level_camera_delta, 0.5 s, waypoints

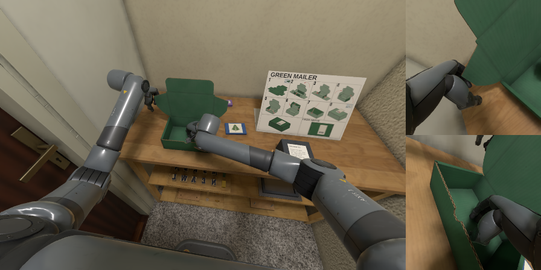R -46 596 472, -2 100 1, -50 -2 86, 34, tips 18 22 123, 26 72 125, 6 72 124, -15 72 121. L -239 478 587, 0 100 2, -30 2 -95, 32, tips 17 -23 124, 26 -71 125, 6 -71 124, -15 -71 121. Base. Head 8 50. Camera 615, 0 77 64, 100 0 0

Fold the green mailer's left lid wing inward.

R501505500500500500501t500499500i500500500m500500500r500500500 L519509441513500490501t500500500i500500500m500500500r500501500 B500500500 E501500
